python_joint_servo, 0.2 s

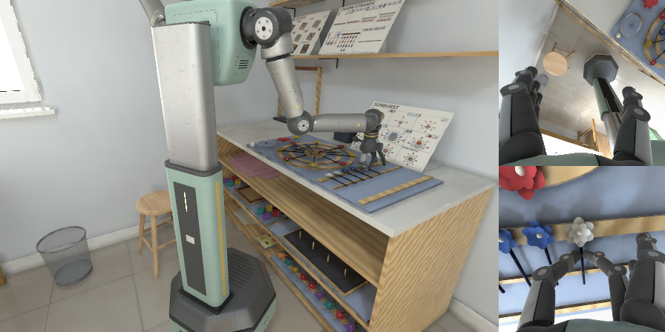R joints 10 11 49 80 -45 -88 23, 431 -558 836, 9 -5 -99, 88 -47 11, 0, tips 0 -10 145, 23 85 142, 0 8 146, -23 84 142. L joints 161 52 -139 121 -84 39 -127, 412 329 1315, 0 0 -100, 0 -100 0, 126, tips 0 76 145, 23 -74 147, 0 -74 147, -23 -74 147. Torso joints 889. Base. Camera -792 -690 1308, 78 50 -38, 53 -85 -2
right.servo_j([0.170, 0.187, 0.858, 1.391, -0.789, -1.529, 0.406])
right.gripper.move(0.000)
right.move_thumb(0.000, -0.010, 0.145)
right.move_index(0.023, 0.085, 0.142)
right.move_middle(0.000, 0.008, 0.146)
right.move_ring(-0.023, 0.084, 0.142)
left.servo_j([2.815, 0.906, -2.423, 2.111, -1.459, 0.680, -2.213])
left.gripper.move(0.126)
left.move_thumb(0.000, 0.076, 0.145)
left.move_index(0.023, -0.074, 0.147)
left.move_middle(0.000, -0.074, 0.147)
left.move_ring(-0.023, -0.074, 0.147)
torso.move(0.889)
base.move(0.000, 0.000, 0.000)

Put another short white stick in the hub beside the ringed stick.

right.servo_j([0.195, 0.159, 0.889, 1.437, -0.803, -1.589, 0.400])
right.move_thumb(0.000, -0.003, 0.142)
right.move_index(0.023, 0.081, 0.144)
right.move_middle(0.000, -0.002, 0.142)
right.move_ring(-0.023, 0.078, 0.144)
left.servo_j([2.816, 0.907, -2.423, 2.112, -1.460, 0.680, -2.213])
